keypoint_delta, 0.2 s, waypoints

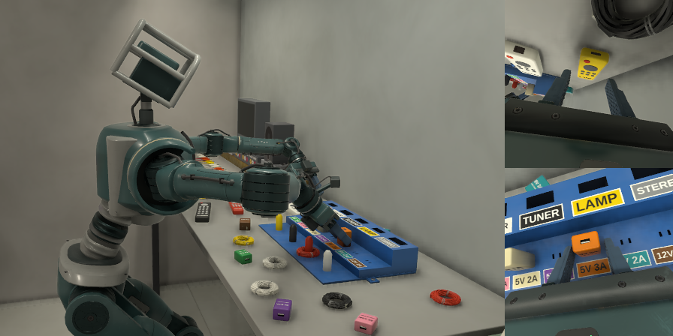R 239 418 1235, 67 71 21, 31 0 -95, 48. L 227 425 1734, 37 68 -63, 86 0 51, 56. Base. Camera 463, 0 19 98, 100 -2 0

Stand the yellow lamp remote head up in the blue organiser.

R499500500500499505503499496 L503516494501499500502500499 B500500500
